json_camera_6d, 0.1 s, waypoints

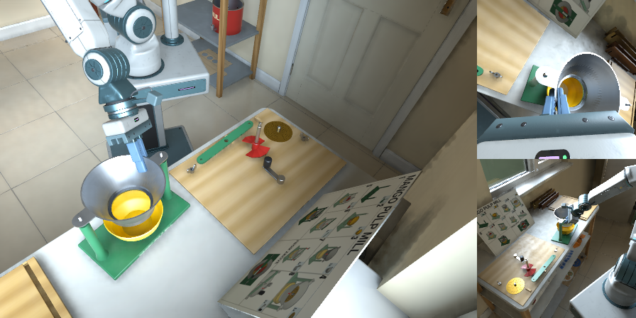R -219 16 701, 22 91 34, -20 39 -90, 4. Base. Camera 724, 9 -64 -76
{"arm": {"position": [-0.219, 0.016, 0.701], "rotation": [0.955, -0.134, -0.266, -0.197, 0.388, -0.901], "gripper": 0.004}, "base": [0.000, 0.000, 0.000]}

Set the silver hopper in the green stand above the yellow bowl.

{"arm": {"position": [-0.218, 0.018, 0.705], "rotation": [0.955, -0.141, -0.260, -0.187, 0.394, -0.900], "gripper": 0.000}, "base": [0.000, 0.000, 0.000]}
